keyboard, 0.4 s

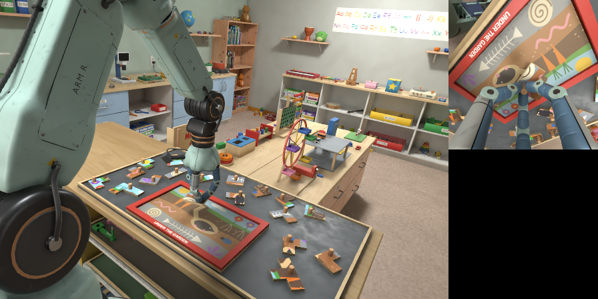R -28 428 687, 1 100 -1, 29 1 96, 6, tips 0 -10 146, 11 6 146, -10 5 146. Base. Camera 511, 3 39 92, 100 -8 0

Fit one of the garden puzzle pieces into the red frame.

> a78 f5 w9 e15 x6
